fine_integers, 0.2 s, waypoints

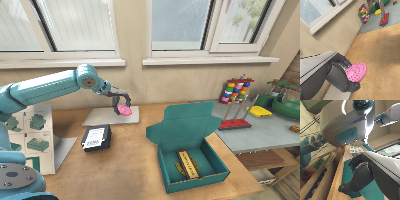R 418 -250 120, 11 49 -86, -57 75 35, 64, tips 15 7 125, 21 87 126, 4 86 126. L 448 390 195, 1 -8 -100, -100 -3 -1, 51, tips 15 -14 124, 22 -79 125, 5 -80 125. Base. Head 32 30. Camera 162 48 494, 73 46 -50, 53 -85 0
41824,-24979,11957,-8035,26891,6562,6418,1474,730,12472,2120,8657,12570,427,8640,12565,44801,39029,19538,22210,-21535,985,5123,1515,-1359,12422,2157,-7941,12539,450,-8021,12482,0,0,0,5592,5248

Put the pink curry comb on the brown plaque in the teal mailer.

41900,-24908,11927,-8033,26892,6565,6444,1479,722,12490,2116,8676,12570,430,8659,12568,43710,34460,21272,18820,-24289,832,3627,1641,-3531,12033,2106,-6529,12329,453,-7116,12302,32,-66,9,5573,5257
